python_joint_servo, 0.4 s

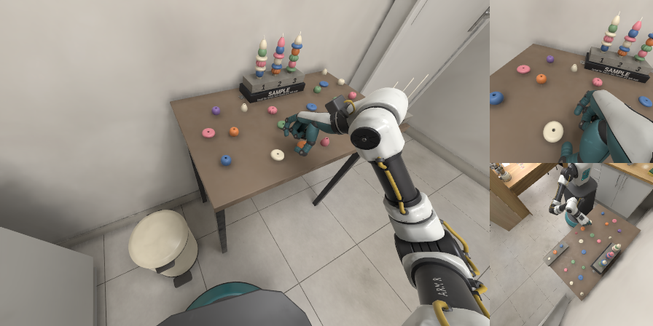R joints 37 51 129 68 -87 42, 520 -258 46, -3 42 -91, 100 8 0, 31, tips 16 15 107, 16 79 108, 6 43 74, -10 40 66, -21 39 60. Torso joints 138. Base. Head -14 37. Camera 206 -25 409, 59 -19 -79, -24 -97 6
arm.servo_j([0.639, 0.888, 2.245, 1.184, -1.514, 0.729])
arm.gripper.move(0.031)
arm.move_thumb(0.016, 0.015, 0.107)
arm.move_index(0.016, 0.079, 0.108)
arm.move_middle(0.006, 0.043, 0.074)
arm.move_ring(-0.010, 0.040, 0.066)
arm.move_little(-0.021, 0.039, 0.060)
torso.move(0.138)
base.move(0.000, 0.000, 0.000)
head.move(-0.247, 0.640)

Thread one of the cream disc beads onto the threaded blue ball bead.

arm.servo_j([0.639, 0.875, 2.245, 1.181, -1.522, 0.720])
arm.move_thumb(0.016, 0.016, 0.108)
arm.move_middle(0.006, 0.043, 0.075)
arm.move_ring(-0.010, 0.040, 0.067)
